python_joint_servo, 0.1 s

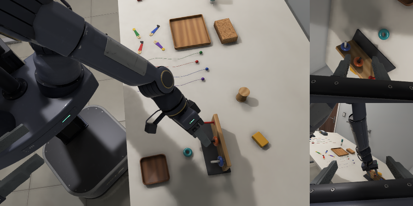R joints -15 16 -14 119 77 74 22, 376 -2 343, 1 100 -7, 91 2 41, 110. L joints -32 50 -61 112 116 24 -33, 558 302 91, 63 9 -77, -77 17 -61, 48. Torso joints 507. Camera 650 107 711, -38 27 -88, 71 70 -10
right.servo_j([-0.254, 0.286, -0.241, 2.084, 1.342, 1.300, 0.389])
right.gripper.move(0.110)
left.servo_j([-0.565, 0.881, -1.069, 1.950, 2.024, 0.415, -0.570])
left.gripper.move(0.048)
torso.move(0.507)

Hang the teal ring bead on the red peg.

left.servo_j([-0.507, 0.781, -0.968, 1.977, 1.997, 0.380, -0.346])
